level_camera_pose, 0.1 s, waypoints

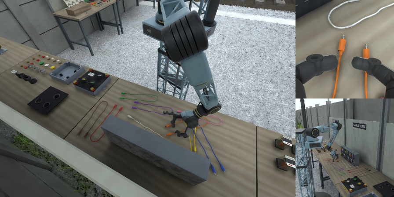R 151 814 385, -65 74 -18, -36 -10 93, 23, tips 0 -24 157, 30 124 157, 0 22 160, -30 125 156. Camera 855, -2 78 62, 100 3 0
R538703346435574482464490593023t500500500i500500500m500500500r500500500

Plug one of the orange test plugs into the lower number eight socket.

R534706343435574482464490593023
